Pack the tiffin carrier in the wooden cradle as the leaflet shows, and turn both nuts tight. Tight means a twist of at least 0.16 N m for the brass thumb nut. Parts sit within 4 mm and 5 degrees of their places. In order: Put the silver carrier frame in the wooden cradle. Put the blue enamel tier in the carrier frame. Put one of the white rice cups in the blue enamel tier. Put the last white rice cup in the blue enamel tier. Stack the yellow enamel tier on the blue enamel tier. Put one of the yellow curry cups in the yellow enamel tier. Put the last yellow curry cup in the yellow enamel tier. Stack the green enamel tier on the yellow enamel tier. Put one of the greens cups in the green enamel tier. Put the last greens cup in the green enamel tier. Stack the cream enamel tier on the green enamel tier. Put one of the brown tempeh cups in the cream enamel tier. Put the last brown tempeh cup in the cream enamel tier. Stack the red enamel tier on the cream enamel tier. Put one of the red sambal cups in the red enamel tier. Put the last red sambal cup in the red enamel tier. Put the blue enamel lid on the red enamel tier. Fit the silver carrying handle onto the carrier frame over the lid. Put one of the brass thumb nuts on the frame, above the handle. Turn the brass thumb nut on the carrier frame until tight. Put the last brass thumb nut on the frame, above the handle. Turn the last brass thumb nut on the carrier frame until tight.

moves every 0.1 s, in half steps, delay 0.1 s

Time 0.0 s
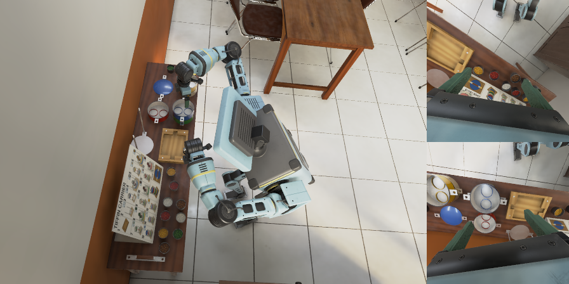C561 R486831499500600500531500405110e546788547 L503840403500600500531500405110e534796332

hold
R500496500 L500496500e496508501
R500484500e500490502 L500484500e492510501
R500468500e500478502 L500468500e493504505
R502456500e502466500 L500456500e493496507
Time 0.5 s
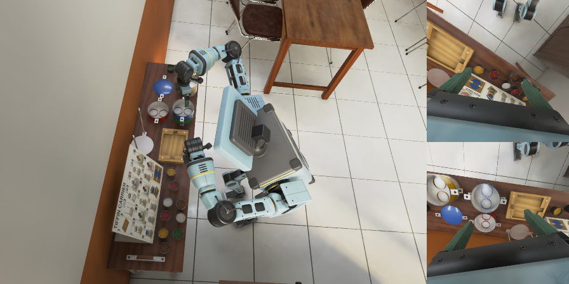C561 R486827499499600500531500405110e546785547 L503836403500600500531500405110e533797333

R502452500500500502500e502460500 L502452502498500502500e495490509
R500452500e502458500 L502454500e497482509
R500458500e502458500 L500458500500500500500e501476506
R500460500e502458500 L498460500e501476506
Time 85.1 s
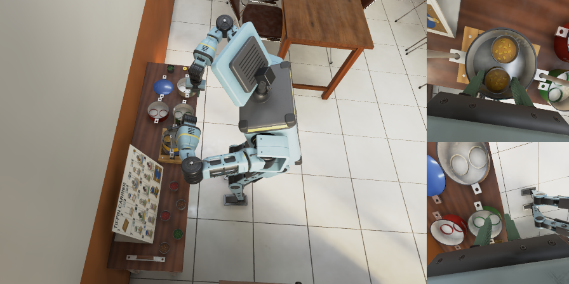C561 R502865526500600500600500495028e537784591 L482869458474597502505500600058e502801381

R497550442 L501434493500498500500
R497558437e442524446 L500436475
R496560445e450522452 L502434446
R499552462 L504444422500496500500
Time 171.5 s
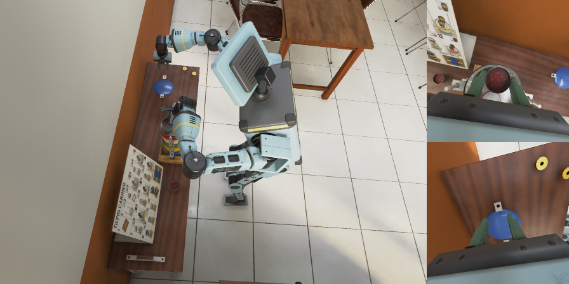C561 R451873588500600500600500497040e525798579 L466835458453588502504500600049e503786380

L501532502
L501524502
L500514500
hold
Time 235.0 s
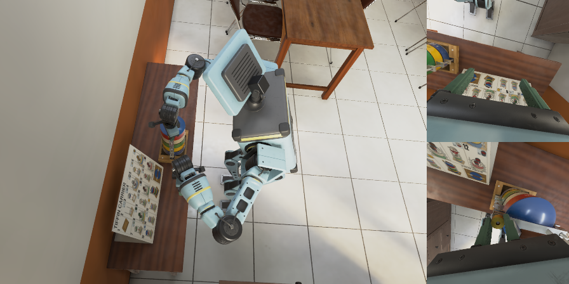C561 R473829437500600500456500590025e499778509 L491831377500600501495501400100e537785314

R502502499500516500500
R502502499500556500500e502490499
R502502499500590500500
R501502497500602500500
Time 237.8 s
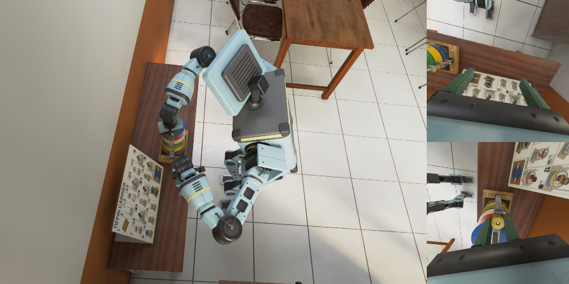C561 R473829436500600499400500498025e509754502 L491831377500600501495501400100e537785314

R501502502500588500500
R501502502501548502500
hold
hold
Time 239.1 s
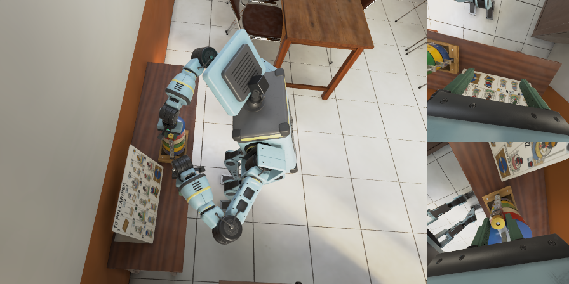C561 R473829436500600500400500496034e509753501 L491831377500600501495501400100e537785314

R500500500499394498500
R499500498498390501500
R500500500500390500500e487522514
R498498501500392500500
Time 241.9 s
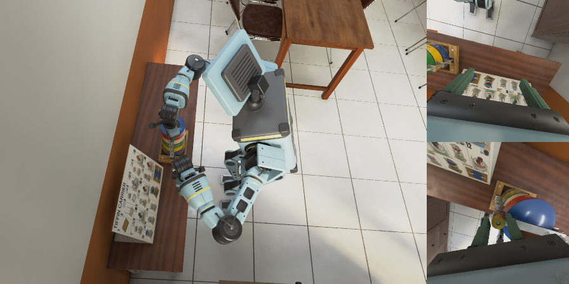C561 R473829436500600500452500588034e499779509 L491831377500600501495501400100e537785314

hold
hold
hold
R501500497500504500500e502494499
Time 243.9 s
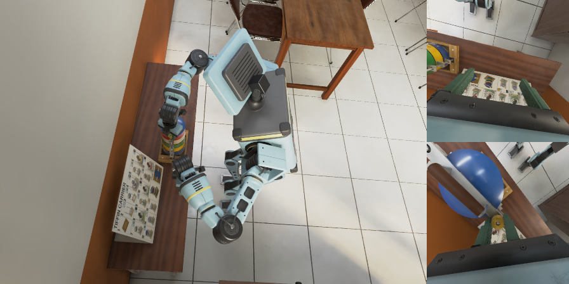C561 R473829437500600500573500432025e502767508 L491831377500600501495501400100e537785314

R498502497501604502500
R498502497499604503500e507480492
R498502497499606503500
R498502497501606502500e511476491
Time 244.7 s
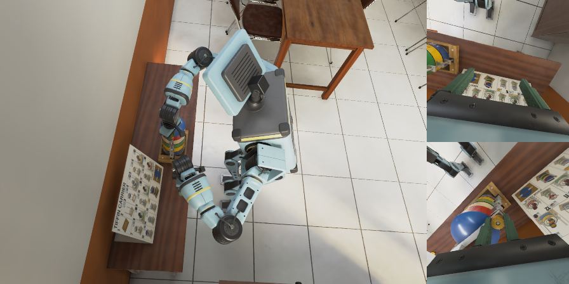C561 R473829436500600499432500427025e505759505 L491831377500600501495501400100e537785314

R498502501501604502500
R498502501503604501500
R498502501503604501500e517476481
R501502502503602501500
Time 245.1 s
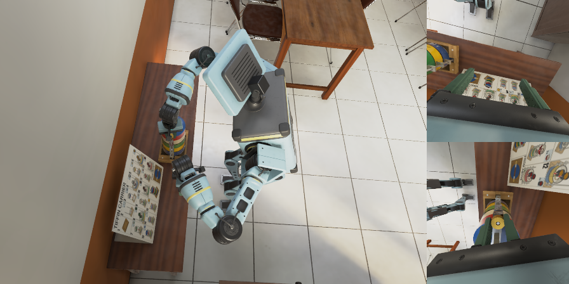C561 R473829436500600499400500506025e508754502 L491831377500600501495501400100e537785314

R501502502503570501500
hold
R501502502500504500500
hold
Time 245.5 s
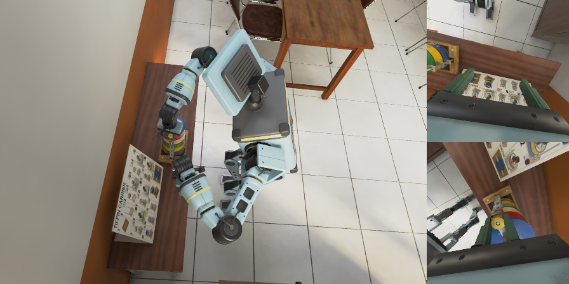C561 R473829436500600499404500527025e510752500 L491831377500600501495501400100e537785314

R501502502500500500510
R501502502500500500509
hold
hold
R500500500500496500500
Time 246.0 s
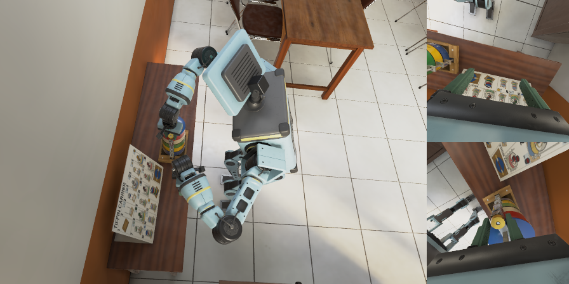C561 R473829436500600499404500527034e510752501 L491831377500600501495501400100e537785314

R500500500500464500500
R500500500500424500500e491514508
R500500500500402500500
R500500500500396500500
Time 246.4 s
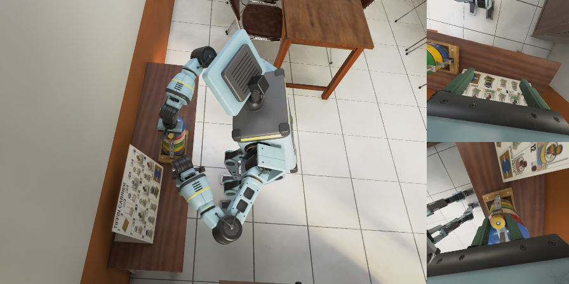C561 R473829436500600500401500490034e508755503 L491831377500600501495501400100e537785314

R499500498500394500500e486522512
R499500498499396498500
R500498500499396498500e489520509
R500502500500396500500
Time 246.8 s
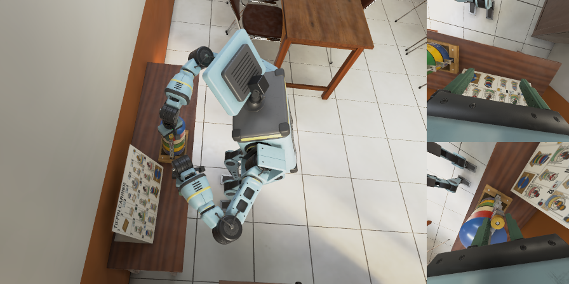C561 R473829436500600499437499422034e505760505 L491831377500600501495501400100e537785314

R500500500500396500500
R500498500500396500500e491520508
R500500500500396500500
R500500500500394500500e493516504
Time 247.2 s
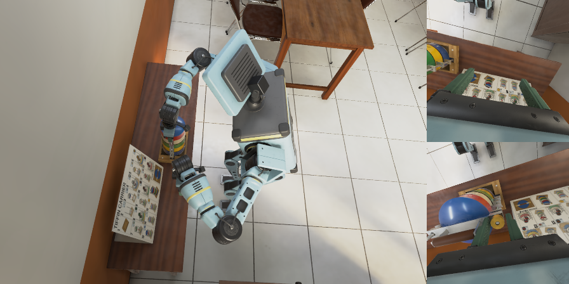C561 R473829436500600499510499401034e503765507 L491831377500600501495501400100e537785314

R500502500502396499500
R499500498500396500500
R500500500499396498500e494518506
R500500500500396500500
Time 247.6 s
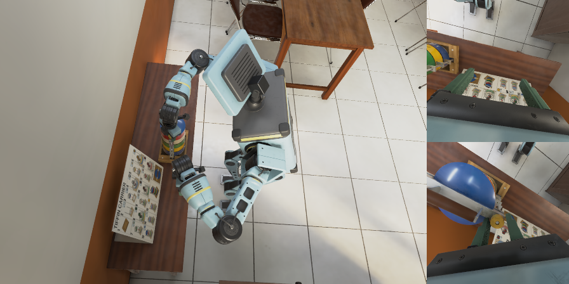C561 R473829436500600499578499437034e501769508 L491831377500600501495501400100e537785314

R500498500500396500500e496512500
R500500500500396500500
R500500500500396500500
R500502500502398499500e497512499
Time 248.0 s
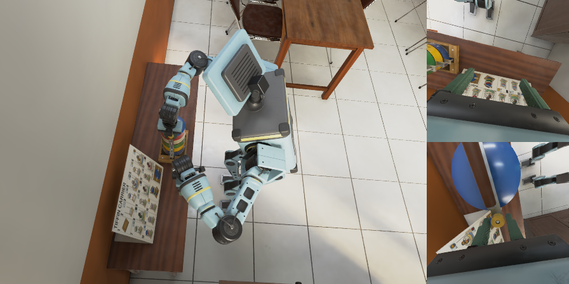C561 R473829436500600499599500510034e500773509 L491831377500600501495501400100e537785314

R500500500500430500500
R500500500500472500500
hold
R500500500500500500483
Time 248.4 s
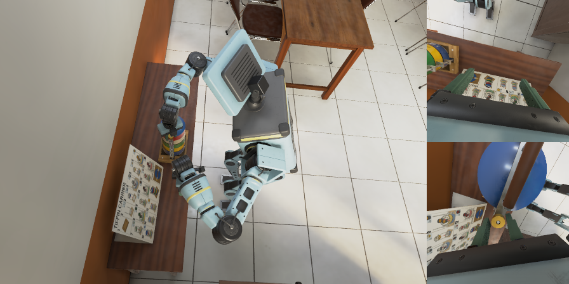C561 R473829436500600500587500549034e500773508 L491831377500600501495501400100e537785314

hold
hold
hold
R499500498500504500500
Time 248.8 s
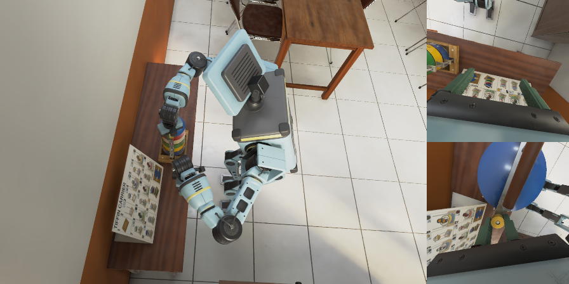C561 R473829436500600500587500549025e500773509 L491831377500600501495501400100e537785314

R499500498500536500500
R499500498500580500500
R499500498500604500500e503482498
R499500498501608502500
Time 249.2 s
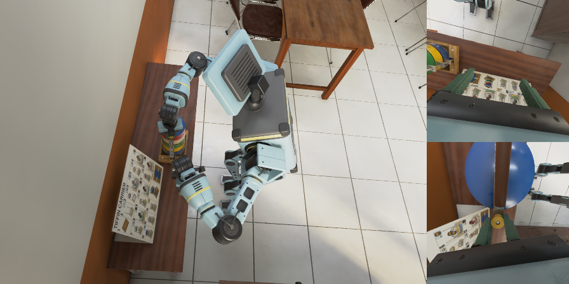C561 R473829436500600499600500492025e500771508 L491831377500600501495501400100e537785314

R500500500501608502500
R500500500500608500500e506480494
R500500500500608500500
R502500499501608502500
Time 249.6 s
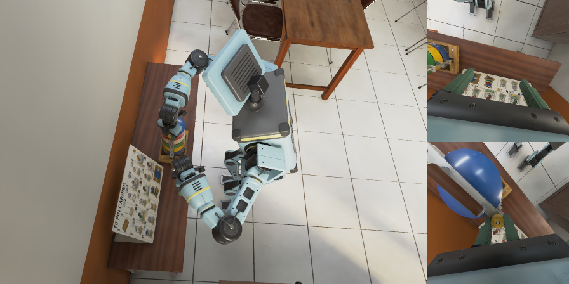C561 R473829436500600499571499429025e502768508 L491831377500600501495501400100e537785314

R502500499501608502500e509478495
R502500499501608502500
R502500499501608502500
R502500499501608502500e510476490
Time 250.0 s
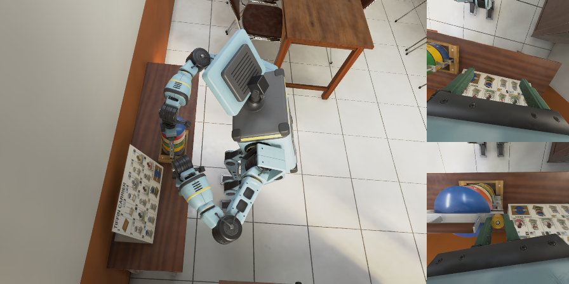C561 R473829436500600499497499400025e503764507 L491831377500600501495501400100e537785314

R502500499501608502500
R502500499500606500500e510478490
R502500499500572500500
R501500497500530500500
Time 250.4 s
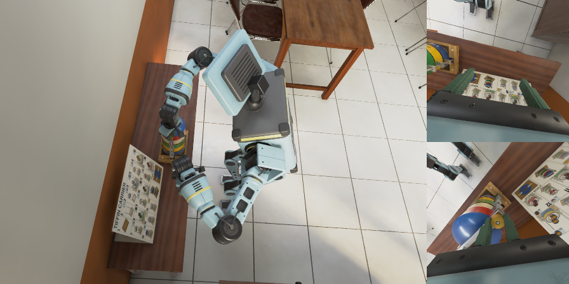C561 R473829436500600499434499425027e505759505 L491831377500600501495501400100e537785314

hold
R498500501500504500500
hold
R498500501500502500510
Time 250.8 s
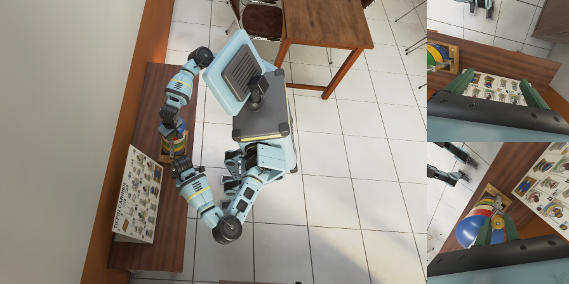C561 R473829436500600499432499427026e505759505 L491831377500600501495501400100e537785314

R500500500500502500508
R500498500
R500482500
R500460500
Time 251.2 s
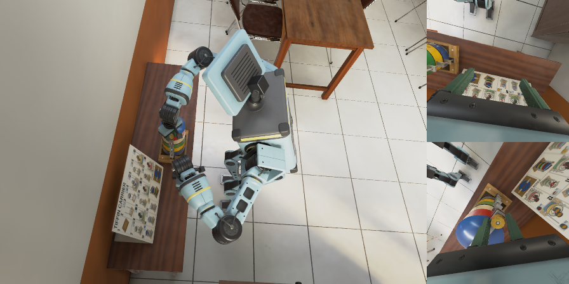C561 R473827436500600499431499427034e506759505 L491831377500600501495501400100e537785314

R504444500500498500500
R513440499500494500500e516468500
R537446500502486499500
R561454502502476499500
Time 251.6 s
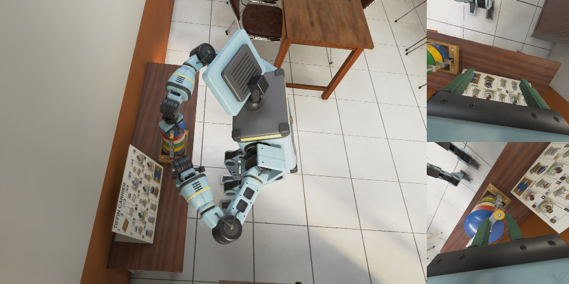C561 R478814436500600500437500422034e509752506 L491831377500600501495501400100e537785314

R565480525500472500500
R556506554500472500512
R533522566499470498500e504496571
R514526566499466498500
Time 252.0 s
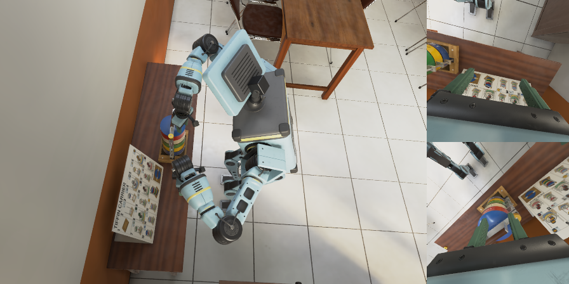C561 R488815447500600499456499410046e511749518 L491831377500600501495501400100e537785314

R503530574502464499500
R498538589502466499500
R496540599500466500500e507530593
R497542600499466498500e515528591
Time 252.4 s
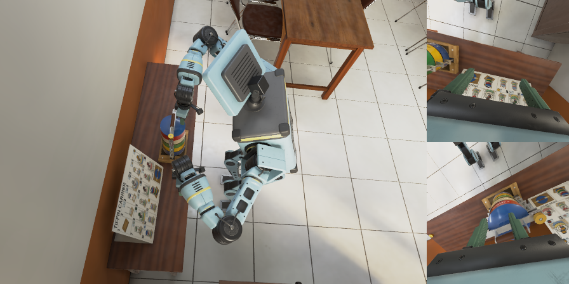C561 R488824467499600499482499402046e511754537 L491831377500600501495501400100e537785314

R497540600501468497500
R496540599502468499500
R498542598500466500500
R498542598500466500500e536534580
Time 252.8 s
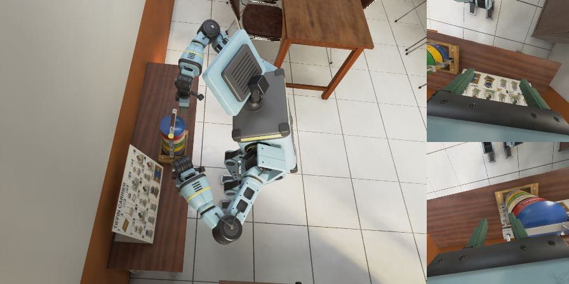C561 R488832486500600499504499400046e516762556 L491831377500600501495501400100e537785314

R496540599500466500500
R496538599500466500500
R498542598502468499500
R498542598502468499500e550536559
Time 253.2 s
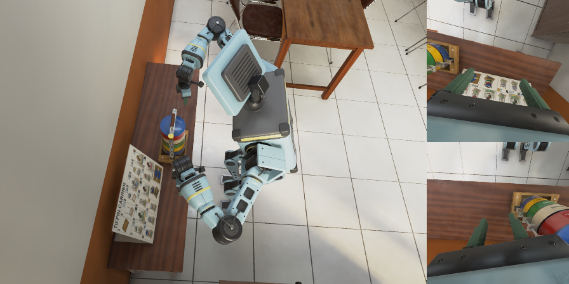C561 R487841507500600499528499404046e526771573 L491831377500600501495501400100e537785314

R496540599500466500500e554534554
R496540599500466500500e557536553
R496542599500466500500e556536546
R495540597500466500500e555534540
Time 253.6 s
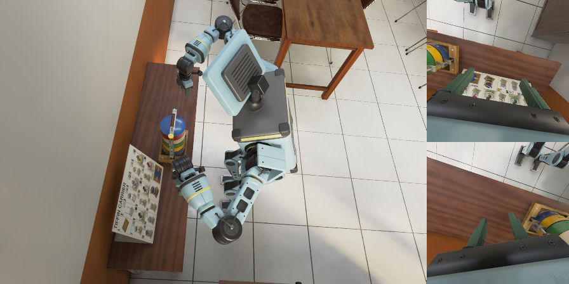C561 R487851532500600499554499416046e539779584 L491831377500600501495501400100e537785314

R495538597501466502500e551530533
R498542598500466500500e551530529
R496540599500466500500e545526523
R496542599500466500500e540524518
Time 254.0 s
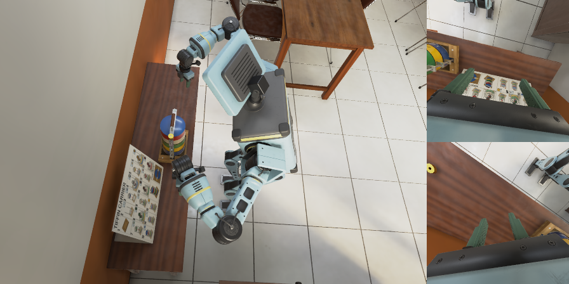C561 R486859551501600499572499430046e550785591 L491831377500600501495501400100e537785314

R495542597501466502500
R495540597501466502500
R496542599500466500500
R496540599500466500500
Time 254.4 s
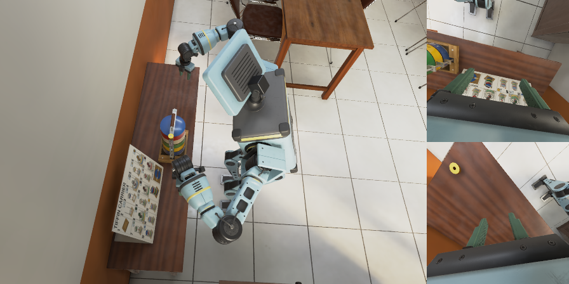C561 R486869576501600499588499453046e556790593 L491831377500600501495501400100e537785314

R496540599501466502500
R495540597501466502500
R495540593500466500500
R496538585500466500500
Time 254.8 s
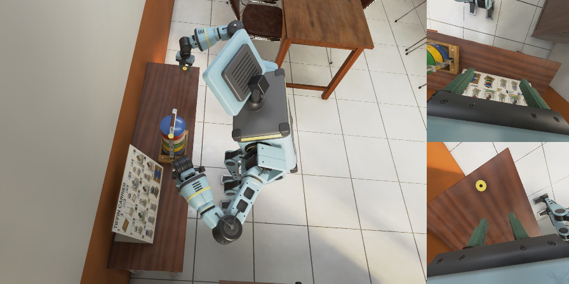C561 R485877594501600499597499474046e556794594 L491831377500600501495501400100e537785314

R495536572501470502500
R496536558501476502500
R497536539501482502500
R499536523501488502500
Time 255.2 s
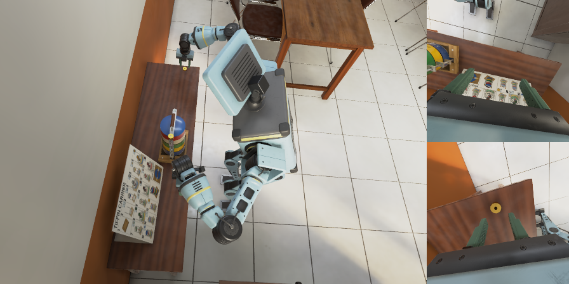C561 R485885607500600499600500492046e552797592 L491831377500600501495501400100e537785314

R501524511500494500500
R499508503
hold
hold
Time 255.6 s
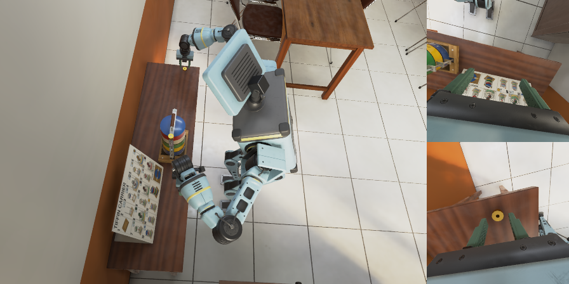C561 R485888609500600500600500495046e551798592 L491831377500600501495501400100e537785314

hold
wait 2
R500518500
R500534500
R500538500501498502500
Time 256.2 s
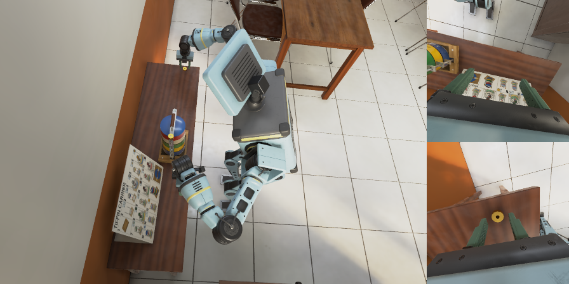C561 R485892609500600500600500495046e550800591 L491831377500600501495501400100e537785314

R500530500
R500516500
R500504500
hold
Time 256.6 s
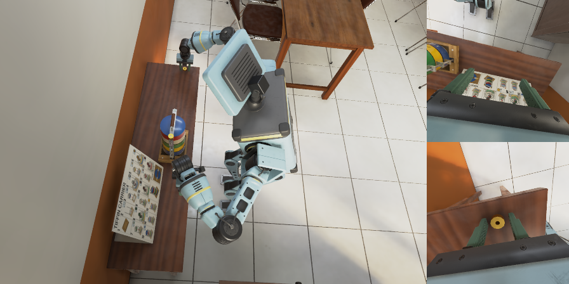C561 R485896609499600500600501496046e549801590 L491831377500600501495501400100e537785314

hold
R500500500500500500472
hold
hold
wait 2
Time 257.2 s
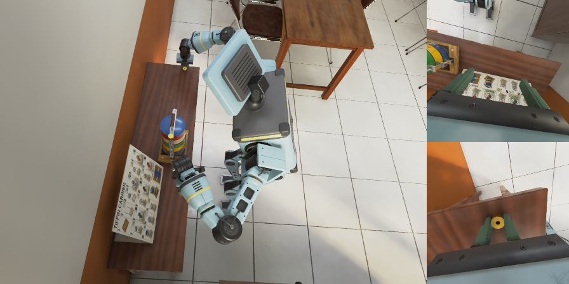C561 R485896609500600500600500496026e549801590 L491831377500600501495501400100e537785314

hold
R500498500
R500486500
R499470498e507482505
R500456488500498500500
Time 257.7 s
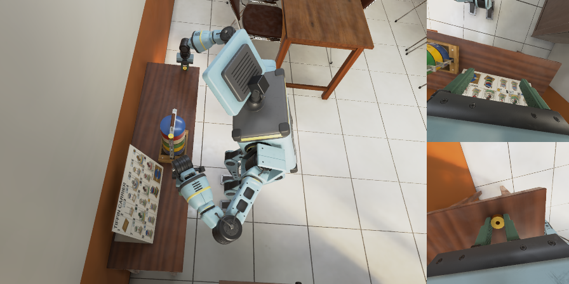C561 R485893609499600500600501496025e550799591 L491831377500600501495501400100e537785314

R500450475501494497500
R497454467500486500500
R498464460500476500500
R496464445500468500500
